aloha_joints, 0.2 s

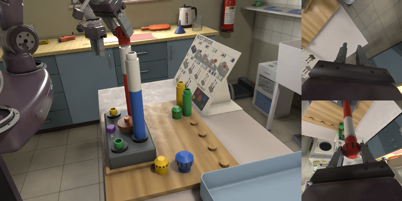R joints -37 1 10 108 1 30 0, 408 74 399, 40 31 -86, -60 80 1, 52. L joints 39 6 27 107 0 40 1, 319 399 252, 0 0 -100, -64 77 0, 30. Torso joints 807. Base. Camera 333 -693 538, 17 87 -46, 97 -23 -7
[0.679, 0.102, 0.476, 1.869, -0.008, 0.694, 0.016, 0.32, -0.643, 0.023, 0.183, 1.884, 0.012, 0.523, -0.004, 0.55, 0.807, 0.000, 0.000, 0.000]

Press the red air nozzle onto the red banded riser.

[0.678, 0.104, 0.476, 1.866, -0.008, 0.695, 0.016, 0.32, -0.643, 0.033, 0.202, 1.898, 0.013, 0.484, -0.005, 0.45, 0.807, 0.000, 0.000, 0.000]
